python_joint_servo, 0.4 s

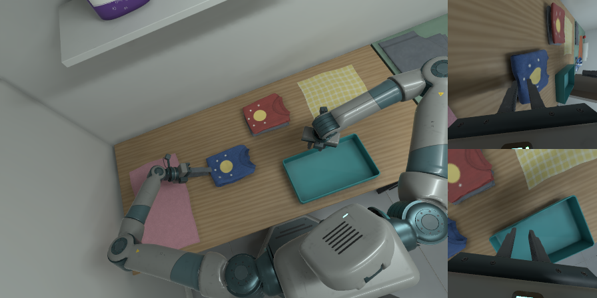R joints 99 41 -106 135 -98 81 -50, 452 -173 146, 10 -4 -99, -58 -82 -3, 35. L joints 69 66 -94 90 135 -56 -2, 556 322 48, 0 -74 -67, -1 -67 74, 26. Torso joints 716. Base. Camera 118 126 1207, 41 6 -91, -30 -93 -20
right.servo_j([1.726, 0.713, -1.849, 2.363, -1.714, 1.407, -0.867])
right.gripper.move(0.035)
left.servo_j([1.210, 1.151, -1.634, 1.565, 2.349, -0.984, -0.027])
left.gripper.move(0.026)
torso.move(0.716)
base.move(0.000, 0.000, 0.000)

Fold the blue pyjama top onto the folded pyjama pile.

right.servo_j([1.709, 0.461, -1.811, 2.269, -1.691, 1.437, -0.863])
left.servo_j([1.370, 1.099, -1.686, 1.609, 2.159, -1.029, 0.228])
left.gripper.move(0.029)
